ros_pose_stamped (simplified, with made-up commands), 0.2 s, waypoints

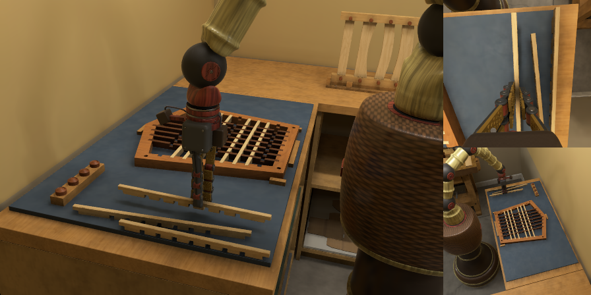R 466 347 62, 1 0 -100, -6 100 0, 9. Base. Camera 181 1062 537, 29 -86 -42, -94 -34 4
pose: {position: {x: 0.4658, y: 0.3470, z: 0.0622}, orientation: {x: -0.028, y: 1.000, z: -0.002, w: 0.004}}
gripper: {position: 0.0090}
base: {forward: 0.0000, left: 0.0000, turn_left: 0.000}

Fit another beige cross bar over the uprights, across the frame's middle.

pose: {position: {x: 0.4699, y: 0.3241, z: 0.0905}, orientation: {x: 0.020, y: 1.000, z: -0.002, w: 0.004}}
gripper: {position: 0.0002}
base: {forward: -0.0001, left: 0.0000, turn_left: 0.000}
